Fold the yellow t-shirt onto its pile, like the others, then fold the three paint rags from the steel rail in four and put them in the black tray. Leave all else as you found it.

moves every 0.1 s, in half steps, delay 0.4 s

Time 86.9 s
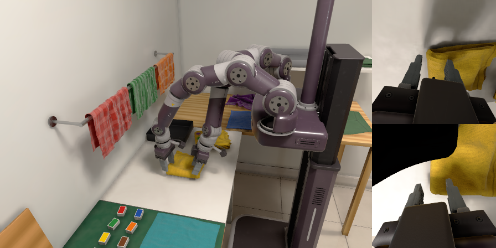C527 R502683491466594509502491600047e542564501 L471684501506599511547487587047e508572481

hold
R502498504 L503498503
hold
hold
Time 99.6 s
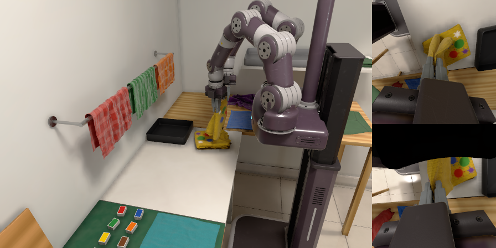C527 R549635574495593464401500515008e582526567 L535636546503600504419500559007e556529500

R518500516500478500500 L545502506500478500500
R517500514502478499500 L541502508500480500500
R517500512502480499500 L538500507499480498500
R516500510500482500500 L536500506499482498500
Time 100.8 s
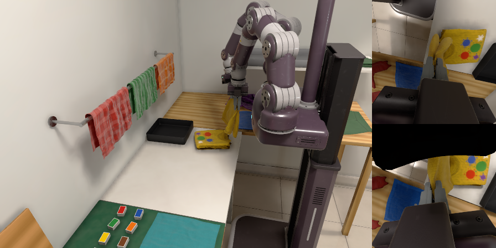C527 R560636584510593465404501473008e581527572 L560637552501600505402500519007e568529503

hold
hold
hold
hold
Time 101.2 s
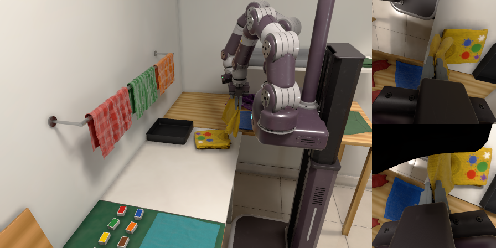C527 R560636584511593466404501472008e581527572 L560637552501600505402500519007e568529503

hold
hold
hold
hold
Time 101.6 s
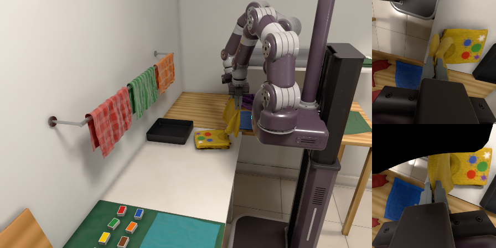C527 R560636584511593466404501472008e581527572 L560637552501600505402500519007e568529503

hold
hold
hold
hold
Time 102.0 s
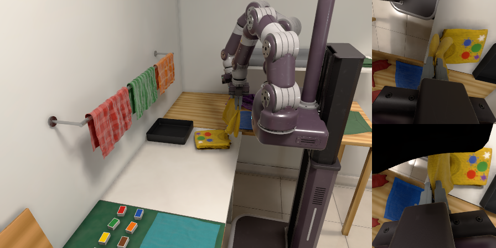C527 R560636584511593466404501472008e581527572 L560637552501600505402500519007e568529503

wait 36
R505504497501500497500 L505504497500498496500
R510508498503500492500 L510508498498498492500
R511510499504498489500e485500511 L512510497498500490500e496508506
R511510499504498489500e483502512 L513510499499500487500e491512509
R513512499505500487500e483504512 L512512497498500486500e489514509
R513514499505500487500 L512514497498500486500e489514514
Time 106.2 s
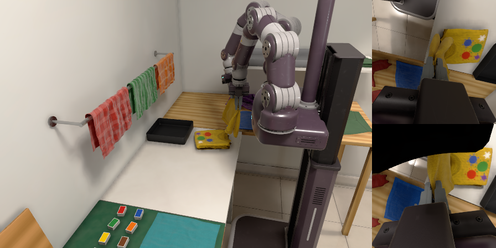C527 R561637584512593466404502473008e581528572 L561638552503600505402502519007e568529504

R510516498505498487500 L510516498498500486500
R508518498506498484500 L510518498497500484500
R508518498506500484500 L507520497497500484500
R505520497505500487500 L504520498498498486500
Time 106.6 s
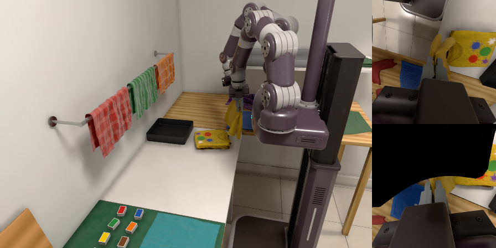C527 R563640584520593468405512473008e577529575 L563640552512599503402511519007e566532506

R503524497504500489500 L503524497497498488500
R499526498503500492500 L502528495498500492500
R499528498502500495500 L498530496499500494500
R499528498502500495500 L497528499500500496500
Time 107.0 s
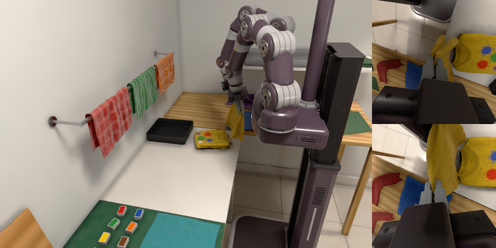C527 R565644584531591472407523473008e572533576 L565645552523597501404523519007e562536509

R497528499 L498526496500500496500
R493524499503498497500 L496524495500500496500
R486520498 L485520496
R474516496 L474518496
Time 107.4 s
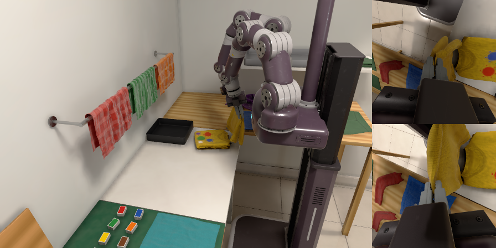C527 R564650584536589473408529473008e567538579 L565651552529596499406529518007e560542512

R463514497 L463514497
R455514499 L454514497
R450514497 L450514497
R450514497 L450514497
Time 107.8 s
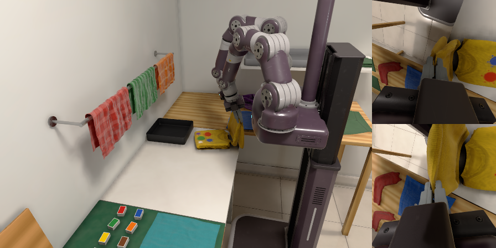C527 R562656584538589474409531473008e562543580 L562656552531595499407531518007e557546514

R453514498 L454514495
R457516498 L456516496
R457516498 L459518497
R460518499 L459518497
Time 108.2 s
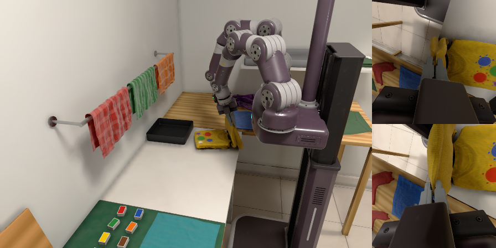C527 R552659583539588474409532473008e556548579 L552660552532595499407531518007e550550514

R460518499 L461520496
R462518498 L463520497
R463518497 L463518497
R463518497 L463518497
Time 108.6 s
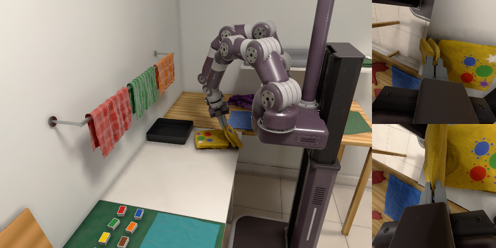C527 R542663583538589474409531473008e550554579 L542664552531595499407531518007e544555515

R463518497 L465518496
R466518498501500502500 L467518495
R469518499 L468516497499500503500
R469516499500500504500 L468516497497500503500
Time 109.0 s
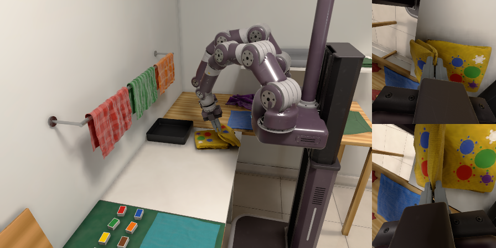C527 R533667583538589474409531473008e545560579 L534668552531595499407531518007e539561515

R471514498 L472516495497500503500
R472514497 L472514497
R474514496499500503500 L474514496499500503500
R475514498500500504500 L474514496497502503500
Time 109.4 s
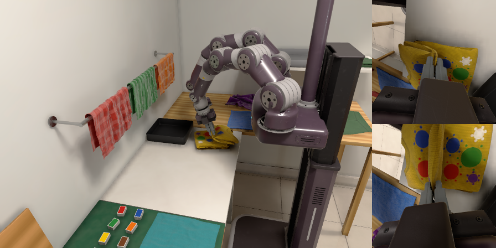C527 R526672583538589473409531473008e539565580 L526672552531595499406530518007e535566515

R476512500 L477512497498502505500
R478510499 L479512497
R481510498501500502500 L480510496499500503500
R483510497499500503500 L483510497
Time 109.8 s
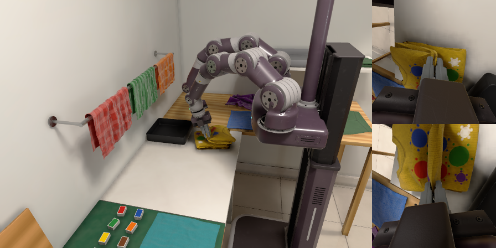C527 R519675583536589473408529473008e535568580 L520676551529596497406529518007e532571515

R484508499 L486508498499500503500
R486506498501500502500 L486506498499500503500
R494504496501500502500 L492504497
hold
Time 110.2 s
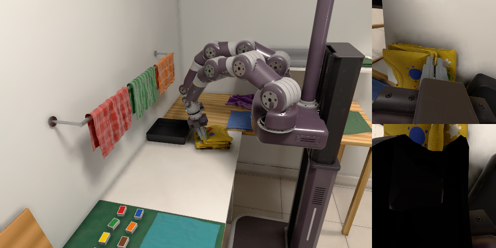C527 R515678583535590473408527473008e532571581 L515679551527596496405527518007e530575515

R502498499
hold
hold
hold
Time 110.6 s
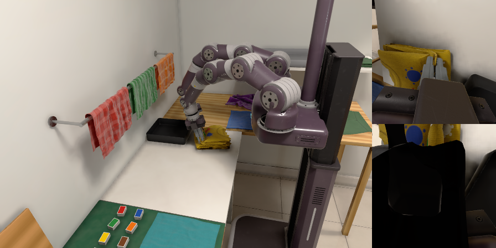C527 R512680582534590472407526473008e531572581 L513680551526596495405526518007e529577515

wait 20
R500500496501500502509 L500502496500500500505
R499504494500500500510 L499504494500500500509
R500502496500500500507 L497502495
R498500496500500500508 L494502496500500500511
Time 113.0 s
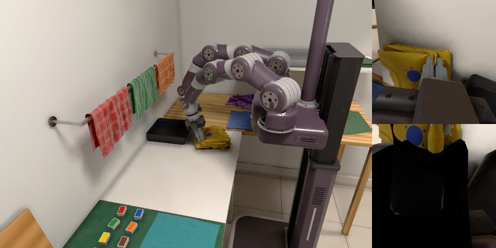C527 R512680583534590472407526473008e531572581 L513680551526597495405526518007e529577515

R494500496499500503500 L490500498499500503500
R489500496500500504514 L489498496500500504507
R487498500499500507500 L489498496502500508500
R487496500497500508500 L490498498502500510500
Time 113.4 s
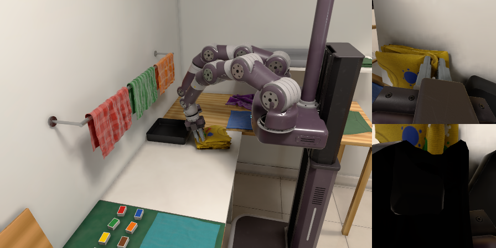C527 R512680582533590472407526473016e531573581 L512681551526597495405526518027e529578515

R486496498498500510500 L488496499502500510500
R484496499498500510500 L486496498502500508500
R486494498498500510500 L485494496502500508500
R488490499498500510500 L488492497502500510500
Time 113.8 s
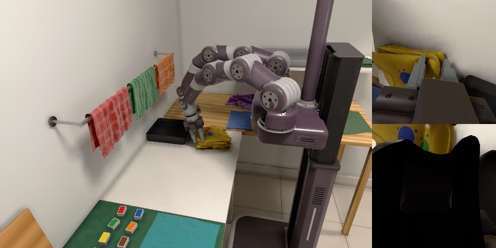C527 R509681582530591471406522473034e531573581 L509682550522597496404522518034e529577514

R492482497498500510500 L492484497502500510500
R497476497497502508504 L495474498502502510503
R501470502499508507500 L496470491502508508500
R507468506500514504506 L498468486501514506504
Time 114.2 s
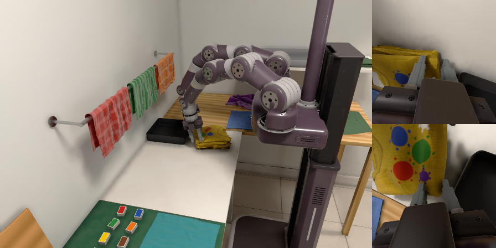C527 R506680582524592469405515472034e531572581 L506681550516599497403516518034e529575514

R510466507500520504500 L499468483502518504500
R510464507499522507503 L498466481502520504500
R510462508499522507500 L497464479503520505500
R510462508500522504503 L499462478503520505506
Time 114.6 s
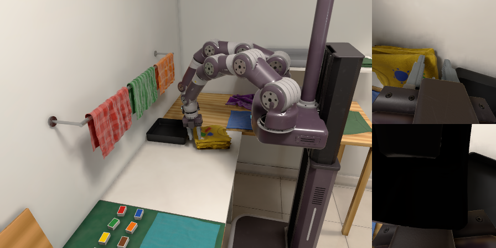C527 R505675583517593468403510476041e533565583 L505676550509600498403509522041e531568513

R510462507500522504500 L500462480503520505500
R510462507498522505503 L498464481501520506503
R510466507498520505500 L498466481500520504500
R508470507500518504500 L499470483502518504500
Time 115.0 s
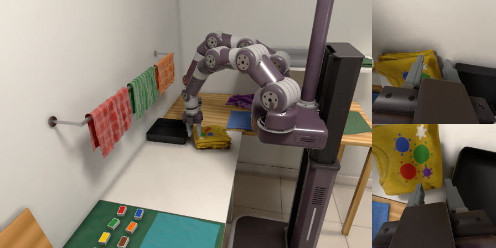C527 R507667585507593465400505492047e538556585 L504669546505600499407505536047e532559510

R506480504 L499482489
R504492498500504500500
R501498497 L501498497
hold
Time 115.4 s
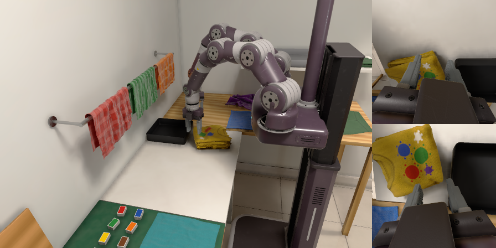C527 R509660587498593464400501508050e543548587 L503661542501600500413501550050e534552506

hold
hold
R502498495
R501498493 L502498495
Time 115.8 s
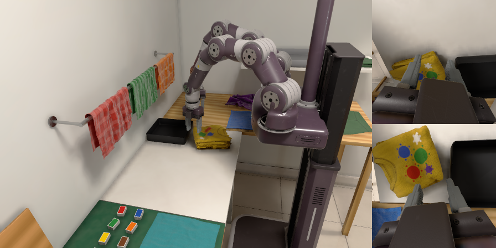C527 R509659587496593464401500511050e543547587 L503660542500600500414500552050e534551506

hold
hold
hold
R503480507505502506500 L500480504503498505500
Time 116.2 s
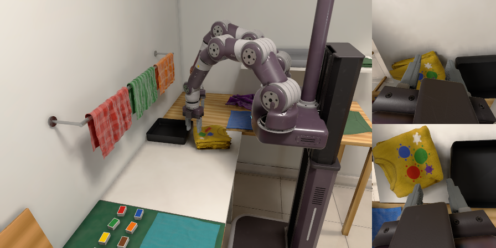C527 R509659587496593464401501511050e543547587 L503660541500600500414500552050e534551506

R505462515509504511500 L499462512505496511500
R507450519513508514500 L500450515507494515500
R506446522514508516500 L499444516506492517500
R503440525514508516500 L494440520507492519500
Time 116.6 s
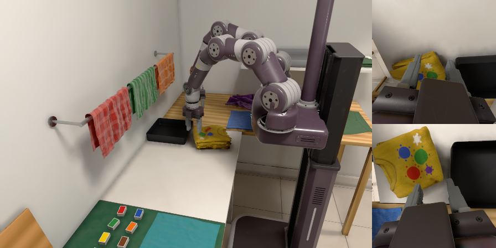C527 R509657588495594465401499512050e544545586 L503659542499600501414499551050e535550506

R500438529516510517500 L491436524509492520500
R496434530518510520500 L488432527510490522500
R497430532519512522500 L488430527510490522500
R495428533519512522500 L486428526511490524500
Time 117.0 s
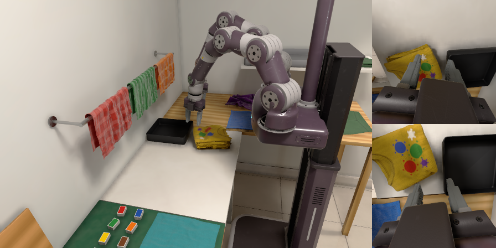C527 R510646593482595475402486517050e552534584 L502647546487599505412486546050e541541504

R491428533521512521500 L482426528510490526500
R486430533521512521500 L478426530510488526500
R484430532522512523497 L477426531512488525497
R481428531522512525500 L476428529512488525500
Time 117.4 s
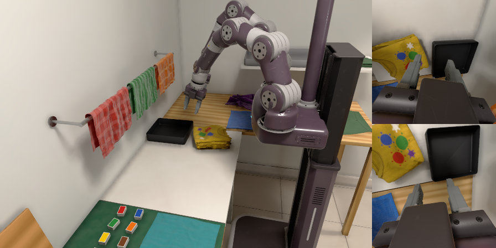C527 R509632600466593491408468522050e562523579 L500632552470595511413468538050e547534501

R478428530522512525500 L474428530512490525500
R475430527515508524500 L471430529510494526500
R472434526511504524500 L469432528507498525500
R469436528508502523500 L465436529506500523500
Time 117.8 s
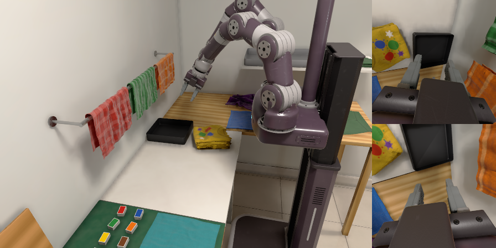C527 R505617608450586509417449523047e571516573 L494617559452586515418449527047e552531499

R469438528506500523500 L463440530506500523500
R467440528506500522500 L463440530506500523500
R468444526506500522500 L465444529508500523500
R465446525506500522500 L464448527507500521500
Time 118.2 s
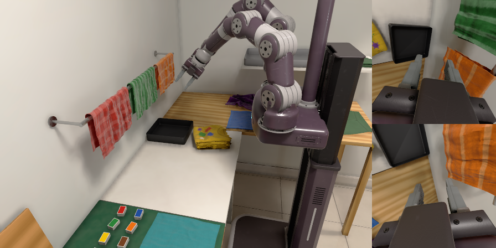C527 R499602614437575519428434521047e579517568 L488602566437575518428434521047e554530499

R467450524507500519500 L465452525507500519500
R469456523506500517500 L465458525506500517500
R470460520506500517500 L467462524506502517500
R473466519505500515500 L472466520505502515500
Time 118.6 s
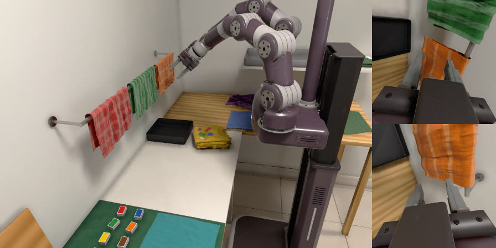C527 R492591620425563521440422518047e581523567 L479590573426563521439422518047e554533501

R480470514504500514500 L478472514504500514500
R490482507 L488480508
R497492499
L501496497
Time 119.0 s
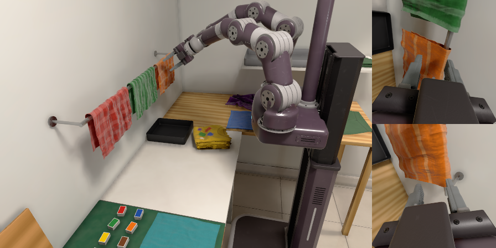C527 R485583626419553523449415515047e581529568 L472583578419553524449415515047e552538504

hold
hold
hold
R497498499501500497500 L497498497499500498500
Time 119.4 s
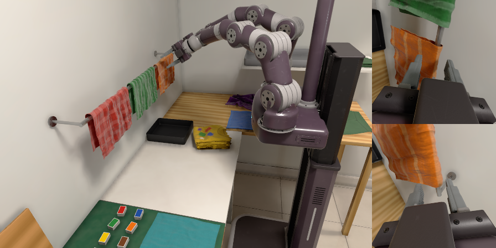C527 R483581627417550524452414514047e580530568 L470580579417550524452414514047e551539505

R494498501500500496497 L492498497498500496497
R488500503497500495500 L488500499499500494500
R485502505497500493500 L484504499498500492500
R482504504498500490500 L478506501498500490500
R480506505497500488500 L477510502497500488500
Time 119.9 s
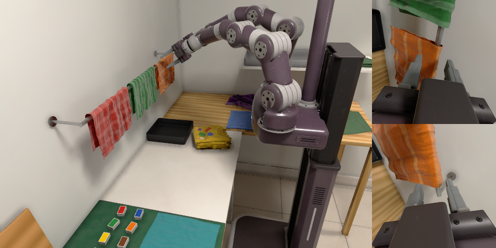C527 R483581627417551524451414514047e579530569 L470580579417551524451414514047e550539506

R477508506497500488500 L475512503497500488500
R476512505498500490500 L475510503498500492500
R478514504 L477514502498500496500
R479514503 L477514502499500498497
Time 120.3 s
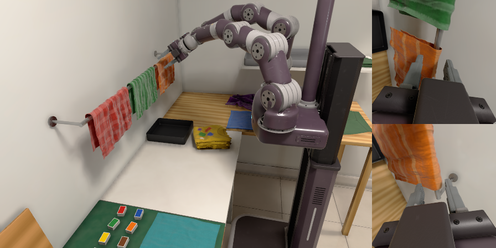C527 R479582628421557523445418516044e574528572 L465582580421557523445418516044e546541508

R483512501 L484514503500500500497
R489508501 L489510501
R496502500 L495504498
hold
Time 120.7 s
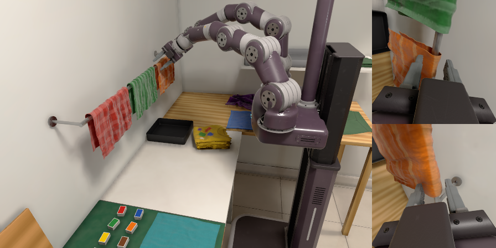C527 R474585630425562521441422518044e568529576 L460585581424562521441421518044e541545511

hold
R503498497500500500496 L503498497500500500496
R501498497
R501498497500500500496 L501498497500500500497
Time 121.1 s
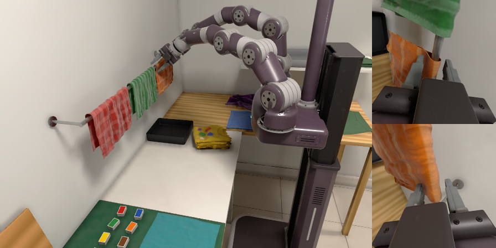C527 R471587631424562522441421517044e567530577 L457587582424562522441421517041e540547512

hold
hold
R503496497500500500496 L503498497500500500496
hold
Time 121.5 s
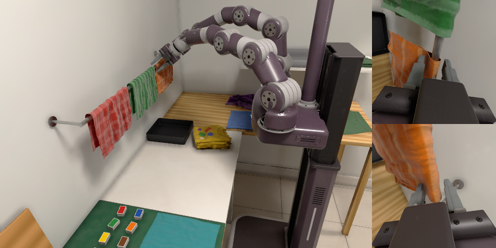C527 R471587631424562521441421518035e567531577 L457587582424562521441421517034e540547512

R501498497500500500496 L503498497502500499496
R501498497
hold
hold
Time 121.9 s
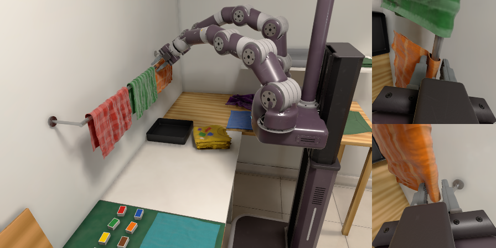C527 R471587631424562521441421518032e567530577 L457587582424562521441421518030e540547512

R503498497503500501496 L501498497501500502496
hold
R501496497500500500496 L503496497500500500496
hold
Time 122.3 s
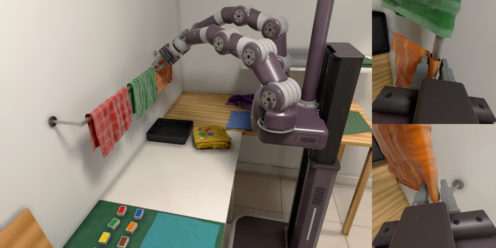C527 R471587631424562521441422518028e567530577 L457587582425562522440422517026e540547512

R501498497500500500496 L501498497500500500496
hold
R501494497501500502496 L501496497500502500496
hold
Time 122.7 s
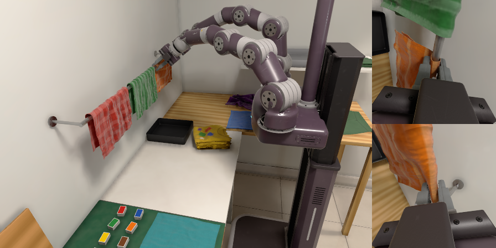C527 R471587631424562522441421517020e567531577 L457587582424562522441421517019e540547512

R501494497500500500496 L501496497501500502496
hold
hold
hold
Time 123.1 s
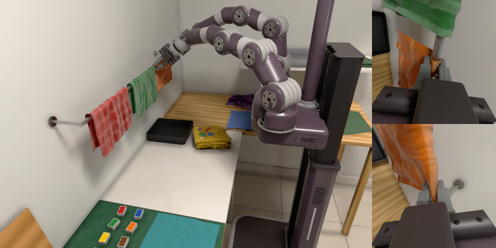C527 R471588631424562521441421517017e567531577 L457587582425562522440422518017e540547512

hold
R503494497 L503496497
L505496496
R505492496 L506494495
R506490495 L506492495
R508490494 L508492494
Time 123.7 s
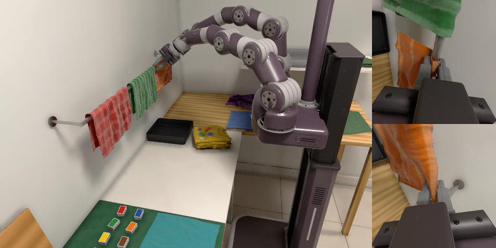C527 R471588631425562521440422517017e567530577 L457587582424562522441421517017e540547512

R509490496 L510490493
R509490496 L510490493
R508490494501502502505 L509492496
R506490495 L507492497
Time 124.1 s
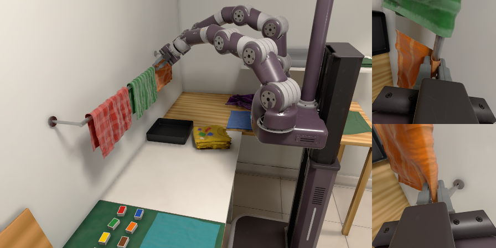C527 R472587631425562521440422517017e568530576 L458587582424562522441421517017e541546511

R506490495 L508492494
R508490494 L508490494
R508490494 L508490494
R508490494 L508490494
